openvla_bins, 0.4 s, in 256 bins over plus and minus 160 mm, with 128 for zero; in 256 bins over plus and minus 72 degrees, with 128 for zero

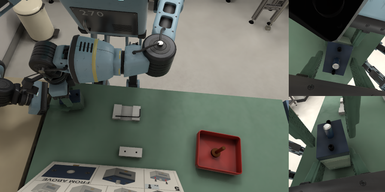R -295 22 771, 78 16 61, 17 88 -45, 48. L -271 -2 735, -2 48 88, -16 -86 47, 60. Base. Camera 740, 5 -46 -89

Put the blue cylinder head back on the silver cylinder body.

128 128 128 128 128 128 88 128 116 106 128 123 120 138 128 128 128
